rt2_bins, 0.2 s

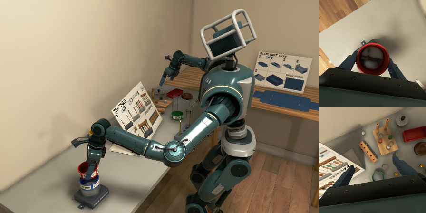R 405 -331 247, 41 -20 -89, -43 -90 1, 110. L 575 495 158, 32 16 -93, 45 -89 0, 81. Base. Camera 90 1259 898, 20 -87 -46, -98 -22 0

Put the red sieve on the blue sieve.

0 128 128 128 128 128 128 0 129 130 119 129 128 129 93 128 128 128
